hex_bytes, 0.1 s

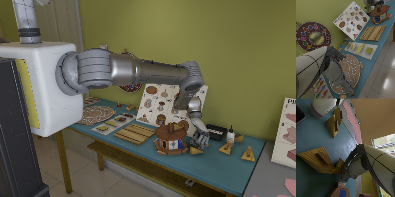R 229 622 983, -38 89 -27, 58 0 -82, 0, tips 18 39 122, 20 61 124, 7 47 71, -11 45 63. L -510 428 1328, 0 100 0, -91 0 -42, 104, tips 9 10 133, 25 -112 135, 6 -113 135, -11 -113 131. Base. Camera 650, -1 33 94, 100 3 0

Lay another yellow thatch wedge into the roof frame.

7B080476E800800800FFF8008008008008008008008007F48008067F3800800800800800800000800800800800800800800800800800800800800800800
